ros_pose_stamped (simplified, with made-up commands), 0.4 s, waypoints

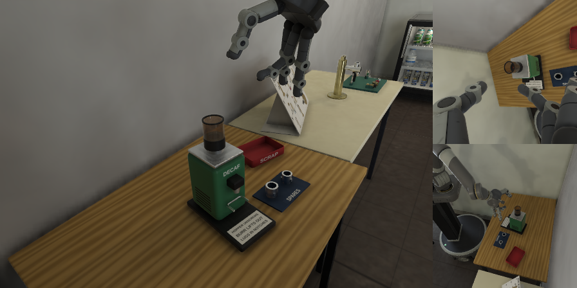R 584 -266 389, 55 37 -75, -48 -60 -65, 64, tips 0 -50 176, 30 124 158, 0 37 177, -30 124 158. Camera 420 292 544, 36 -78 -51, -92 -39 -6
pose: {position: {x: 0.5843, y: -0.2657, z: 0.3891}, orientation: {x: -0.870, y: 0.342, z: -0.204, w: 0.291}}
gripper: {position: 0.0639}
thumb: {thumb_x: 0.0000, thumb_y: -0.0498, thumb_z: 0.1760}
index: {index_x: 0.0303, index_y: 0.1242, index_z: 0.1575}
middle: {middle_x: 0.0000, middle_y: 0.0374, middle_z: 0.1773}
ring: {ring_x: -0.0303, ring_y: 0.1242, ring_z: 0.1575}

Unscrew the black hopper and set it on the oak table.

pose: {position: {x: 0.6289, y: -0.2433, z: 0.3570}, orientation: {x: -0.873, y: 0.450, z: -0.042, w: 0.184}}
gripper: {position: 0.0677}
thumb: {thumb_x: 0.0000, thumb_y: -0.0473, thumb_z: 0.1764}
index: {index_x: 0.0303, index_y: 0.1252, index_z: 0.1569}
middle: {middle_x: 0.0000, middle_y: 0.0436, middle_z: 0.1781}
ring: {ring_x: -0.0303, ring_y: 0.1252, ring_z: 0.1569}
